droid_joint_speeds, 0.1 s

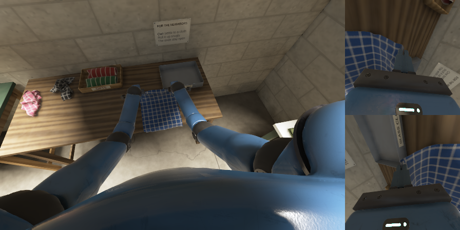R joints -8 28 58 -7 -46 -79, 731 -143 144, 64 0 -77, -77 0 -64, 3. L joints -12 31 53 -10 -45 -74, 743 106 151, 64 0 -77, 77 0 64, 3. Torso joints 840. Base. Camera 94 -13 928, 47 -9 -88, -19 -98 0

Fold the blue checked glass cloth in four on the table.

[0.02, -0.02, 0.17, 0.16, -0.64, -0.11, 0.96, -0.03, -0.18, 0.41, 0.15, -0.70, -0.11, 0.97, 0.000, 0.000, 0.000, 0.00]
